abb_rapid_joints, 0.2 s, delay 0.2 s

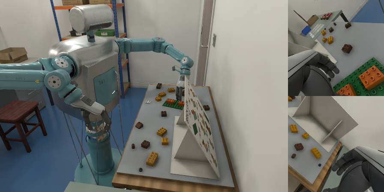R joints 59 110 -46 137 90 -49 22, 373 -370 226, 0 -1 -100, 97 26 0, 43, tips 15 18 125, 21 76 125, 4 76 125. L joints 93 54 -99 85 123 -57 -67, 514 245 84, 0 -1 -100, -10 99 -1, 54, tips 15 -12 124, 21 -81 125, 4 -81 125. Torso joints 272. Base. Camera 797 -807 659, -40 79 -47, 90 44 -4
T_ROB_R: MoveAbsJ [58.5,110.3,-45.5,136.8,90.1,-49.5,21.5], vmax, fine, tool0;
T_ROB_R: g_MoveTo 43.5;
T_ROB_R: Set_thumb [15.1,17.5,124.6];
T_ROB_R: Set_index [21.0,75.7,125.1];
T_ROB_R: Set_middle [4.2,76.4,124.8];
T_ROB_L: MoveAbsJ [92.9,54.3,-98.5,85.3,122.9,-57.0,-67.4], vmax, fine, tool0;
T_ROB_L: g_MoveTo 53.6;
T_ROB_L: Set_thumb [15.3,-12.5,124.0];
T_ROB_L: Set_index [21.2,-80.7,125.1];
T_ROB_L: Set_middle [3.6,-81.5,124.9];
Set_torso [272.2];
Set_base [0.0,0.0,0.0];

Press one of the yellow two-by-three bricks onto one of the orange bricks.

T_ROB_R: MoveAbsJ [58.6,110.4,-45.4,136.9,90.3,-49.5,21.4], vmax, fine, tool0;
T_ROB_R: Set_index [21.0,75.9,125.1];
T_ROB_R: Set_middle [4.2,76.6,124.9];
T_ROB_L: MoveAbsJ [93.8,39.6,-96.9,59.3,126.6,-61.0,-67.6], vmax, fine, tool0;
T_ROB_L: g_MoveTo 58.1;
T_ROB_L: Set_thumb [15.4,-10.0,123.9];
T_ROB_L: Set_index [21.2,-82.6,124.9];
T_ROB_L: Set_middle [3.7,-83.6,124.8];
Set_torso [271.3];
Set_base [-0.2,0.1,0.0];
